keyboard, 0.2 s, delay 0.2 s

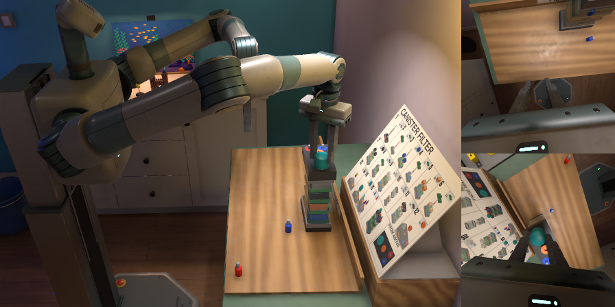R 220 647 1026, 0 100 1, -80 0 60, 41. L 20 670 1278, 0 100 0, 1 0 -100, 37. Base. Camera 1720, -3 52 85, 100 5 0

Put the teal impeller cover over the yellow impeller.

R> s1 q16 z15
